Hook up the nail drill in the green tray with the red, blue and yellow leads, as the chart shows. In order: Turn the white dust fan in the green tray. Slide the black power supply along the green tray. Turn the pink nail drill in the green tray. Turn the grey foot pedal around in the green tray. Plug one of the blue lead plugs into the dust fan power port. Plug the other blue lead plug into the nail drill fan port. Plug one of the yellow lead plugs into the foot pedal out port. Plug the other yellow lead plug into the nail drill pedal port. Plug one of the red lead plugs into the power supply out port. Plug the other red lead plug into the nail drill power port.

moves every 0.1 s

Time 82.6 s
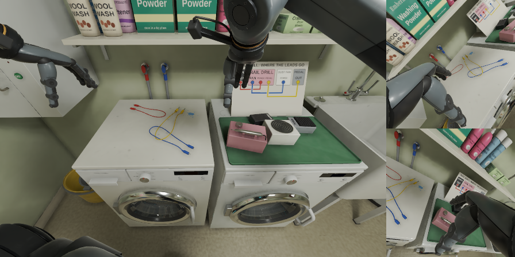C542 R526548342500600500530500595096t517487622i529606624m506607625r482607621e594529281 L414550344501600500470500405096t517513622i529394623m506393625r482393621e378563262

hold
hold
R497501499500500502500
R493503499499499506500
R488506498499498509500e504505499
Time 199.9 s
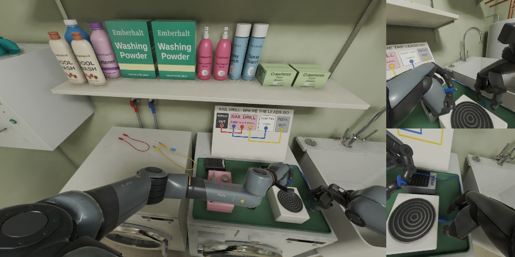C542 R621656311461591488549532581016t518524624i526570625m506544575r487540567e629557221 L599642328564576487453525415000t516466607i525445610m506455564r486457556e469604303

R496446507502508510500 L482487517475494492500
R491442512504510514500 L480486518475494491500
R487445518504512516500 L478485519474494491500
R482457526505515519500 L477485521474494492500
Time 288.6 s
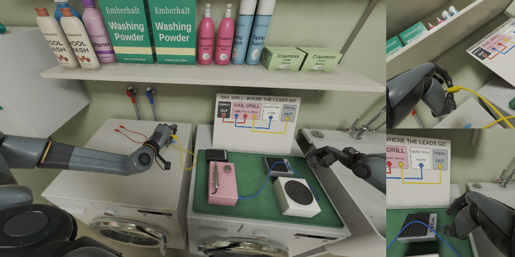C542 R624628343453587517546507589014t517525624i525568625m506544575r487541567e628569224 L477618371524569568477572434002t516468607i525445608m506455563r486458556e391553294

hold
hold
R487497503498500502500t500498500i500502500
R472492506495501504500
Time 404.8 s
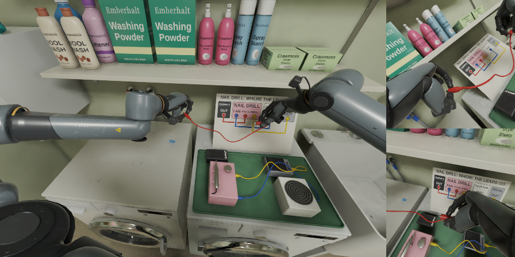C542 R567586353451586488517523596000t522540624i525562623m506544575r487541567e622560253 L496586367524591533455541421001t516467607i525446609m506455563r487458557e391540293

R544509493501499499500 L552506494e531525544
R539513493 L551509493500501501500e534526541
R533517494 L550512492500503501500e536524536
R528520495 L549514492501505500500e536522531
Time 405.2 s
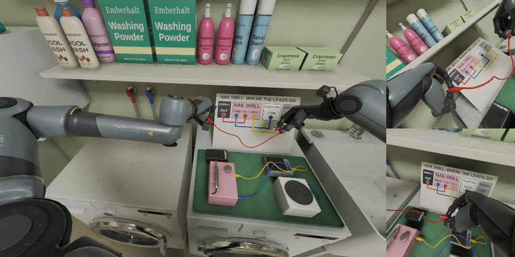C542 R585591350452587488516522596000t522540624i525562623m506544575r487541567e625560245 L518590364524592532453540421001t516467607i525446609m506455563r487458557e405550310

R522525497 L548518493501506500500
R516530499 L545523493501508500500
R504537504e498512501 L539530496502510500500
R493542509e496513506 L529537501502511499500
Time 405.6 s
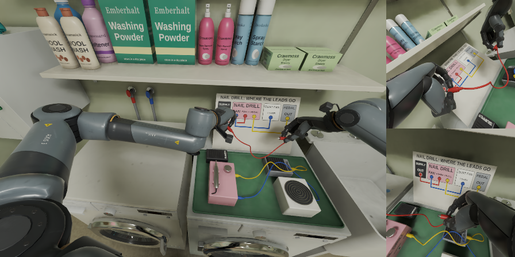C542 R591604350452587488516522596000t522540624i525562623m506544575r487541567e625564243 L537599362527591531444541428001t516467607i525446609m506455563r487458557e420560320

R481543514e492519514 L515540506502510499500
R473541517e489521517 L502541510502509499500
R469540517e486522520 L493540513501508500500
R468538517 L489539513501507500500t503494497i499507496r500499499
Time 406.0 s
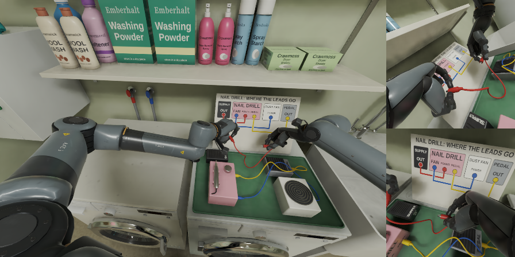C542 R581622356452587488516522596000t522540624i525562623m506544575r487541567e621572250 L541617365531590529435543437001t516467607i525446609m506455563r487458557e422569319

R469538515 L489536513501506499500
R471538513 L491533512501505499500
R476534510 L493528510500504500500
R480529508 L495523508500503500500
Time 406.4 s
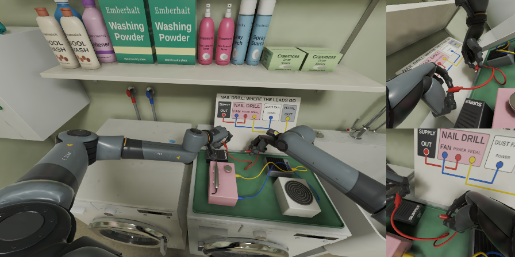C542 R569638362452587488516522596000t522540624i525563623m506544575r487541567e613581257 L537631370533590527431543442001t517468607i525446609m506455563r486457556e421578315

R485523505 L496517507
R489517503 L497513504500501500500
R495509501 L498506502
hold
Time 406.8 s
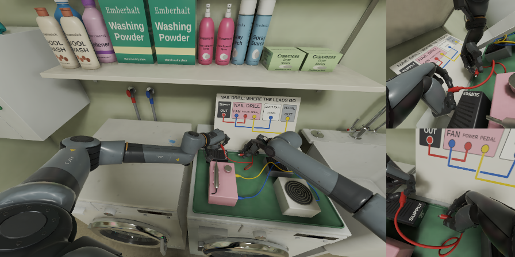C542 R564645364452587488516522596000t522540624i525563623m506544575r487541567e610585259 L536637372534590527429543444001t517468607i525446609m506455563r486457556e421582314

hold
R500499500
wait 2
L500499500
L501499500
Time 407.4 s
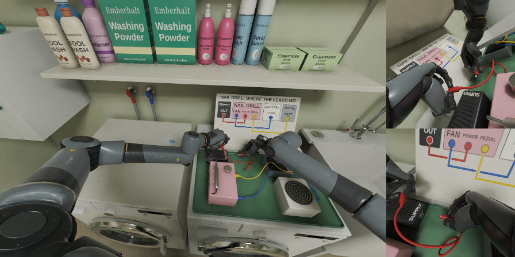C542 R564645364452587488516522596000t522540624i525563623m506544575r487541567e610585259 L536637372534590527430543444001t517468607i525446609m506455563r486457556e421582314

L501499500
hold
hold
hold
R489505499498504498500 L500509500501501500500e502505499
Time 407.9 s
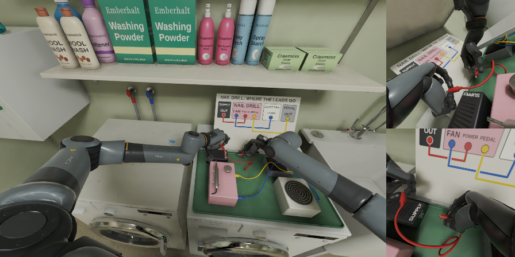C542 R564645364452587489517522596000t522540624i525563623m506544575r487541567e610585259 L536637372534590527430544444001t517468607i525446609m506455563r486457556e422582314

R479510498497507496500 L500518501
R476513498497507497500 L500519500500501500500
R481513499498504498500 L499515500500501499500
R490508500499502499500 L500512500
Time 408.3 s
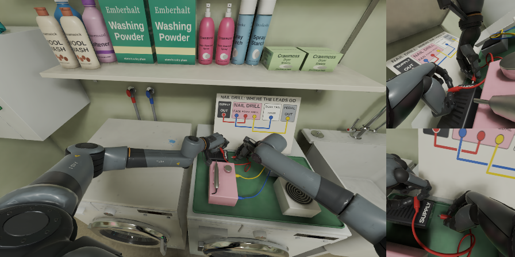C542 R556650363455588489525525594000t522540624i525563623m506544575r487541567e606589261 L536644372535590527429544445001t517468607i525446609m506455563r486457556e423587312

R497503499 L500510500
L500508500
hold
hold
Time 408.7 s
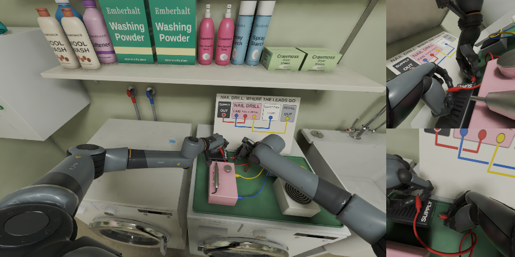C542 R555651363455588489526525593000t522540624i525563623m506544575r487541567e605589262 L536644373535590527429544445000t516467606i525446609m506455563r486457556e424588313

R500501502
hold
hold
R501501502
hold
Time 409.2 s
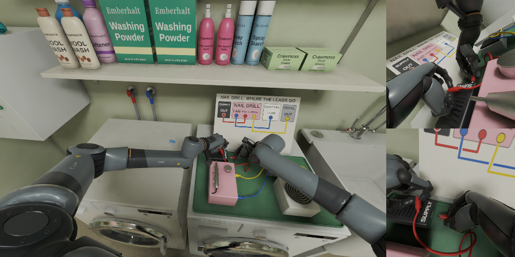C542 R556651364455588489526525593000t522540624i525563623m506544575r487541567e605589262 L536644373534590527429544445000t516467606i525446609m506455563r486457556e424588313

hold
R500501502
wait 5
R498501501500499502500 L502508501
R495501501501499503500 L502510501
